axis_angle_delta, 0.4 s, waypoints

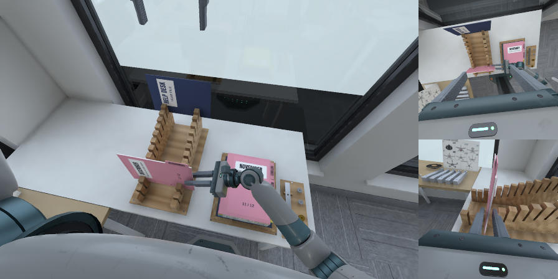R 389 154 134, -3 90 -43, 100 1 -5, 23. L 539 184 656, 0 0 -100, 0 -100 0, 128. Base. Head 12 54. Camera 126 16 818, 57 12 -82, 20 -98 0

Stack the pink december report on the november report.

right position: 0.1 0.2 -0.1; rotation: 0.96 0.24 -0.13 0.4; gripper: 0.0
left position: 0.0 -0.1 0.0; rotation: 0.69 -0.72 0.00 0.1
base: 0.0 0.0 0.0
